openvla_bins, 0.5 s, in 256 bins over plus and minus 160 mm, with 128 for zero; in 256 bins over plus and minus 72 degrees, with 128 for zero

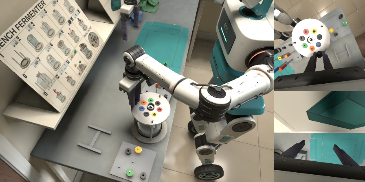R -33 -329 1226, -1 63 77, 41 -70 58, 128. L -10 43 969, -1 63 78, -62 61 -50, 24. Base. Camera 973, 0 -63 -77

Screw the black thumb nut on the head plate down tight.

128 128 128 128 128 128 255 128 128 128 127 194 207 24 128 128 128
